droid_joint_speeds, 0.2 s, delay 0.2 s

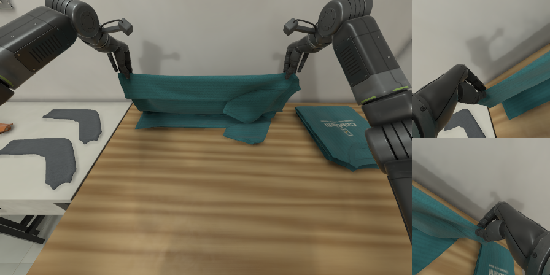R joints 98 29 -46 56 48 -82 15, 732 -295 232, 11 0 -99, 99 -1 11, 0, tips 14 36 125, 17 51 126, 4 51 126, -12 47 122, -28 49 109. L joints 116 34 -89 56 78 -65 24, 737 284 233, 12 1 -99, -99 0 -12, 0, tips 11 -37 125, 18 -51 126, 5 -51 126, -12 -47 122, -28 -49 109. Torso joints 180. Base. Head 0 35. Camera 168 0 463, 71 0 -71, 0 -100 0

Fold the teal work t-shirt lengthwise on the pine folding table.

[-0.18, 0.24, -0.12, 0.44, 0.16, -0.09, 0.23, 1.00, 0.000, 0.000, 0.000, 0.000, 0.000, 0.000, 0.000, 0.000, 0.000, 0.000, 0.000, 0.000, 0.000, 0.000, 0.000, -0.08, 0.26, -0.03, 0.49, -0.07, -0.01, 0.22, 1.00, 0.000, 0.000, 0.000, 0.000, 0.000, 0.000, 0.000, 0.000, 0.000, 0.000, 0.000, 0.000, 0.000, 0.000, 0.000, -0.001, 0.000, 0.000, 0.00, 0.00, 0.00]
